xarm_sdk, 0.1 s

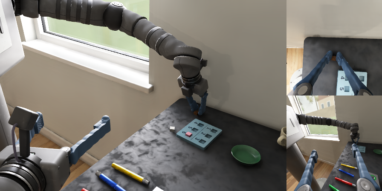R 387 -249 259, 9 99 -13, 100 -9 3, 124. L 711 200 21, 26 29 -92, 74 -67 0, 15. Camera 554 -656 553, -5 87 -49, 100 6 0
right.set_servo_cartesian([387.2, -249.1, 258.9, 165.3, -82.5, 99.5])
right.set_gripper_position(850)
left.set_servo_cartesian([711.3, 199.6, 21.0, -179.8, -23.0, 47.7])
left.set_gripper_position(101)

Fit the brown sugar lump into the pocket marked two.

left.set_servo_cartesian([711.3, 198.6, 34.1, -179.8, -23.0, 47.4])
left.set_gripper_position(75)
